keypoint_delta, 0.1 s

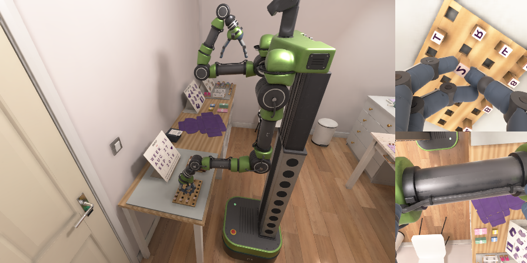R 209 244 1182, 0 100 0, -98 0 22, 126, tips 0 -75 146, 12 74 147, -12 74 147. L -93 953 753, 5 100 -1, -98 4 -20, 0, tips 0 12 145, 12 -12 145, -12 10 129. Base. Camera 1831, -2 56 83, 100 3 0

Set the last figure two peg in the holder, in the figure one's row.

R500500500 L518491548500499500500499500t500492497i500506498m500502500 B500500500
